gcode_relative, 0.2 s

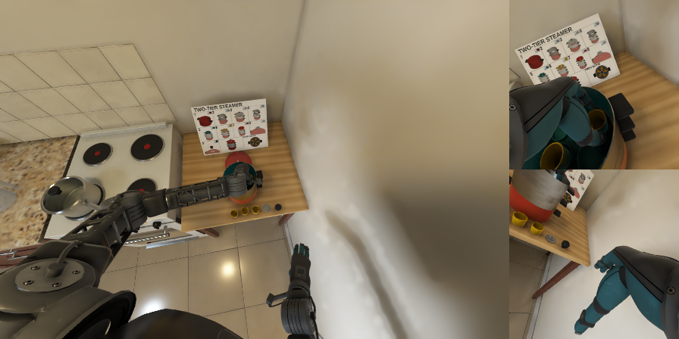R 267 -132 978, 16 -15 -98, 97 20 13, 96, tips 15 -12 123, 21 106 124, 4 106 125, -13 107 122. L 523 201 966, 15 -19 -97, -80 -60 0, 29, tips 15 -16 124, 15 -76 126, 6 -44 65, -10 -41 58. Base. Head 25 63. Camera 217 27 1740, 41 19 -89, 43 -90 0

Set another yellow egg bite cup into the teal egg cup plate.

T2 G91 G1 X-8.6 Y2.2 Z16.5 A0.4 B0.2 C-0.5 S31.0
T2 M100 (middle) 0.0 -0.4 3.8
T2 M100 (ring) 0.0 0.6 3.3
